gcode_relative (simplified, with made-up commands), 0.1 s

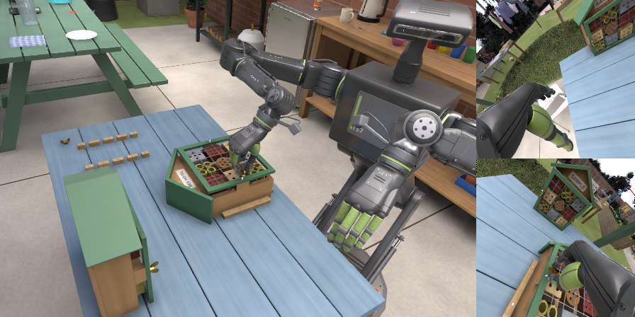R 442 -195 152, 0 0 -100, 97 -25 0, 2, tips 15 35 124, 16 60 125, 6 43 67, -10 41 60, -22 40 54. L 501 162 267, 0 0 -100, -100 0 0, 96, tips 15 12 123, 21 -106 124, 4 -106 125, -13 -107 122, -28 -104 102. Base. Camera 1025 323 771, -59 -55 -60, -72 69 8

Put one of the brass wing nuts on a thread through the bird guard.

T1 G91 G1 X-1.0 Y0.0 Z-1.0 A-0.5 B0.1 C0.0 S0.0
